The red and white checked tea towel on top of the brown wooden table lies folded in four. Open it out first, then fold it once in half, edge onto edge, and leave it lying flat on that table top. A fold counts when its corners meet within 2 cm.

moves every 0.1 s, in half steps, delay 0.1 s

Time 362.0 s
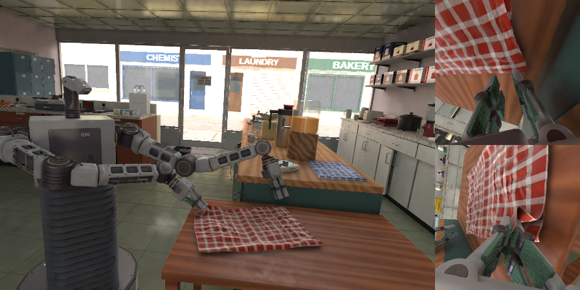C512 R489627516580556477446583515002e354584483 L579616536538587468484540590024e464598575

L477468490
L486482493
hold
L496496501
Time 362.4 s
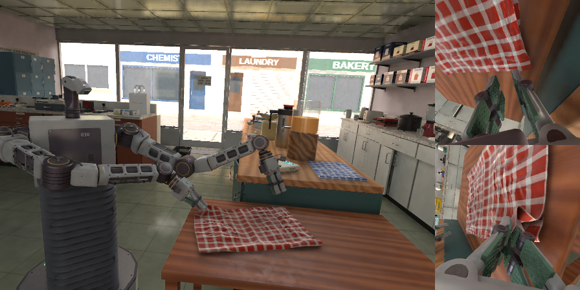C512 R489627516580556477446583515002e354584483 L575611535538587468484540590024e463599574

hold
L499498502500500500532
L515512500
L532526502
L538536502
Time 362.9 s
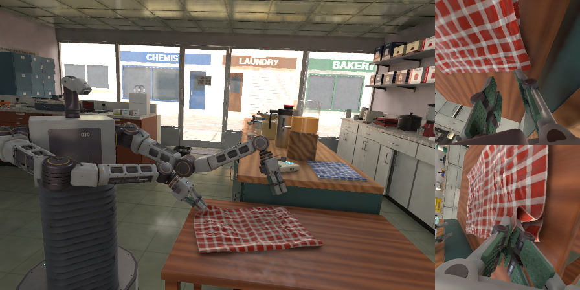C512 R489627516580556477446583515002e354584483 L577612535537587468484540590042e463598574

L536536503
L528536503
L518534504
L507528502
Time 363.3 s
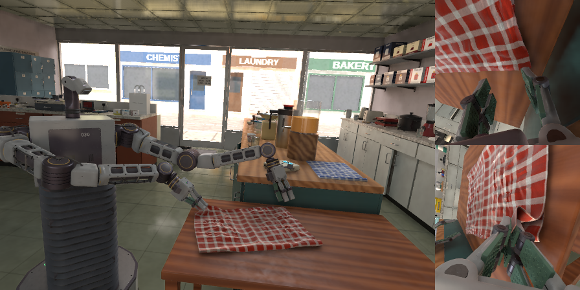C512 R489627516580556477446583515002e354584483 L585621535537587468484540590056e466589574

L500522500
L498510501
hold
L495496503499500498500
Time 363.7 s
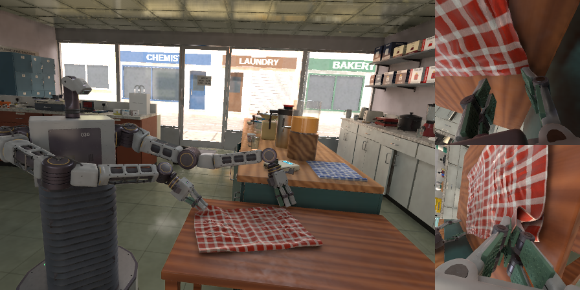C512 R489627516580556477446583515002e354584483 L587626535537587468484540590056e467588574

hold
hold
L494496502
L494498502
L494500502
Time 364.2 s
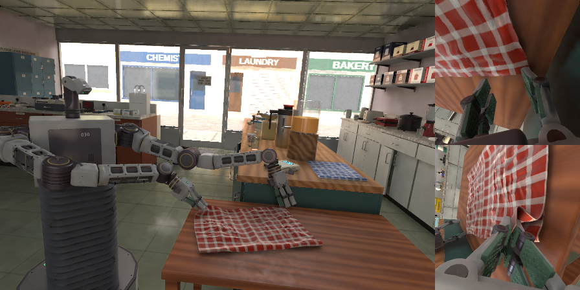C512 R489627516580556477446583515002e354584483 L587627535538587469484539591056e467588574

L494504502
L494494502
hold
hold
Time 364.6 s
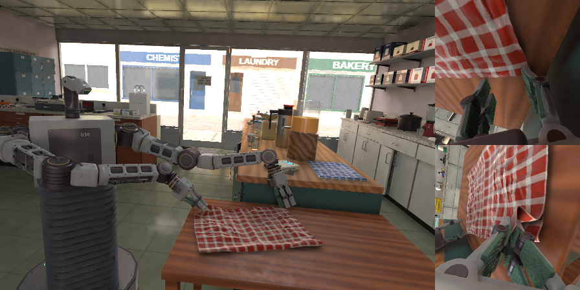C512 R489627516580556477446583515002e354584483 L587627535538587469484539591056e467589574

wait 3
L495498503
hold
L498500499
L499498496
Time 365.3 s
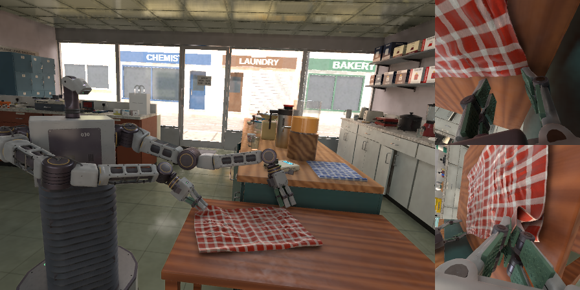C512 R489627516580556477446583515002e354584483 L587627535538587469484539591056e467589574

L498496494
L498494492
L496494493
L497490495
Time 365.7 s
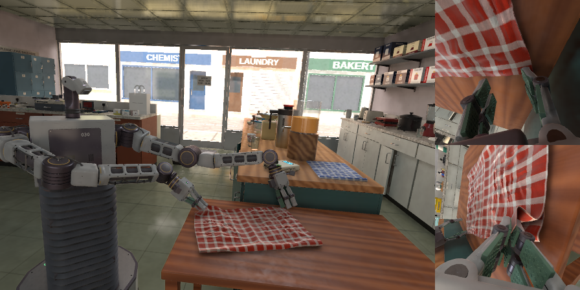C512 R489627516580556477446583515002e354584483 L588627533538587468484540590056e467585574

L495488497
L494482500
L492472502
L490462503
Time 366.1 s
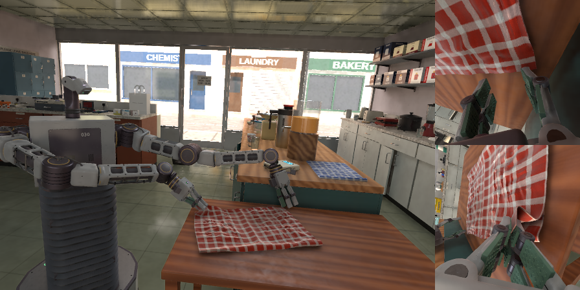C512 R489627516580556477446583515002e354584483 L589625532538587468484540590056e468582573

L482454501
L471454499
L477470500
hold
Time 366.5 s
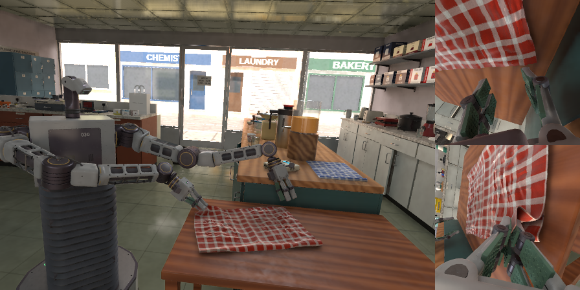C512 R489627516580556477446583515002e354584483 L585617532538587468484540590056e467586573

L494496502
hold
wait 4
L494496502
hold
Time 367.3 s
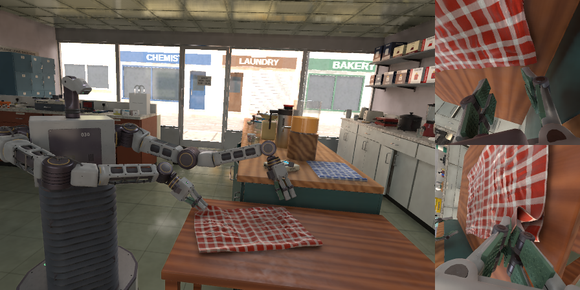C512 R489627516580556477446583515002e354584483 L585617532538587468484540590056e467587573

hold
hold
L495498487510506491460
L497502474521514484460
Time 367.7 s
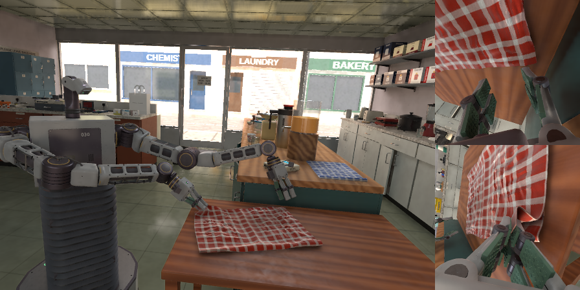C512 R489627516580556477446583515002e354584483 L585617532538587469485540591056e467588573

L498506468526518481460
L498502469524518479467
L496504470524516479500
L498504469524516479500
